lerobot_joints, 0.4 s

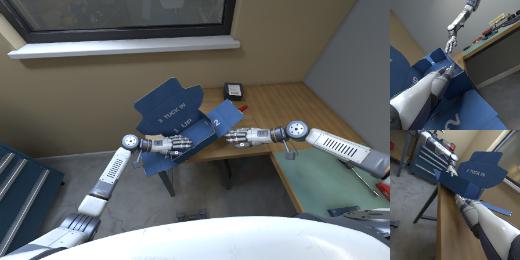R joints 13 74 -38 108 112 -40 -63, 430 -284 932, 9 19 -98, 41 89 21, 28, tips 56 104 74, 27 141 101, 4 154 102, -18 146 96, -39 120 89. L joints 15 20 -23 86 87 -71 -71, 464 49 870, -4 -48 -88, -12 88 -47, 32, tips 59 -102 75, 27 -144 96, 5 -154 102, -18 -144 98, -40 -123 85. Torso joints 798. Base. Head -7 52. Camera 121 -8 1503, 61 -7 -79, -12 -99 0
{"right_j1.pos": 13.3, "right_j2.pos": 74.1, "right_j3.pos": -37.7, "right_j4.pos": 107.9, "right_j5.pos": 111.8, "right_j6.pos": -39.8, "right_j7.pos": -63.4, "right_grip.pos": 29, "right_thumb_x.pos": 55.5, "right_thumb_y.pos": 103.9, "right_thumb_z.pos": 74.5, "right_index_x.pos": 26.6, "right_index_y.pos": 140.6, "right_index_z.pos": 100.6, "right_middle_x.pos": 3.8, "right_middle_y.pos": 153.8, "right_middle_z.pos": 101.6, "right_ring_x.pos": -18.3, "right_ring_y.pos": 146.4, "right_ring_z.pos": 96.0, "right_little_x.pos": -38.9, "right_little_y.pos": 120.1, "right_little_z.pos": 88.8, "left_j1.pos": 15.4, "left_j2.pos": 20.5, "left_j3.pos": -23.3, "left_j4.pos": 85.9, "left_j5.pos": 86.9, "left_j6.pos": -70.6, "left_j7.pos": -71.3, "left_grip.pos": 33, "left_thumb_x.pos": 58.8, "left_thumb_y.pos": -102.3, "left_thumb_z.pos": 74.6, "left_index_x.pos": 27.1, "left_index_y.pos": -144.2, "left_index_z.pos": 96.4, "left_middle_x.pos": 4.9, "left_middle_y.pos": -153.5, "left_middle_z.pos": 101.9, "left_ring_x.pos": -17.5, "left_ring_y.pos": -144.3, "left_ring_z.pos": 98.0, "left_little_x.pos": -39.8, "left_little_y.pos": -122.6, "left_little_z.pos": 85.0, "t1.pos": 797.9, "forward.pos": 0.0, "left.pos": 0.0, "turn_left.pos": 0.0, "pan.pos": -6.7, "tilt.pos": 52.1}

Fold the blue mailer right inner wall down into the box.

{"right_j1.pos": 11.8, "right_j2.pos": 75.3, "right_j3.pos": -36.2, "right_j4.pos": 106.4, "right_j5.pos": 115.7, "right_j6.pos": -41.4, "right_j7.pos": -68.0, "right_grip.pos": 30, "right_thumb_x.pos": 55.8, "right_thumb_y.pos": 104.2, "right_thumb_z.pos": 74.7, "right_index_x.pos": 27.1, "right_index_y.pos": 143.6, "right_index_z.pos": 96.9, "right_middle_x.pos": 3.9, "right_middle_y.pos": 153.8, "right_middle_z.pos": 101.7, "right_ring_x.pos": -17.1, "right_ring_y.pos": 148.1, "right_ring_z.pos": 91.8, "right_little_x.pos": -38.9, "right_little_y.pos": 122.4, "right_little_z.pos": 85.6, "left_j1.pos": 15.7, "left_j2.pos": 19.7, "left_j3.pos": -23.9, "left_j4.pos": 83.3, "left_j5.pos": 86.8, "left_j6.pos": -70.8, "left_j7.pos": -72.2, "left_grip.pos": 33, "left_thumb_x.pos": 58.9, "left_thumb_y.pos": -102.4, "left_thumb_z.pos": 74.2, "left_index_x.pos": 27.1, "left_index_y.pos": -144.4, "left_index_z.pos": 96.7, "left_middle_x.pos": 4.4, "left_middle_y.pos": -153.3, "left_middle_z.pos": 102.1, "left_ring_x.pos": -17.6, "left_ring_y.pos": -144.5, "left_ring_z.pos": 97.8, "left_little_x.pos": -40.0, "left_little_y.pos": -123.0, "left_little_z.pos": 84.7, "t1.pos": 797.1, "forward.pos": 0.0, "left.pos": 0.0, "turn_left.pos": 0.0, "pan.pos": -6.7, "tilt.pos": 52.0}
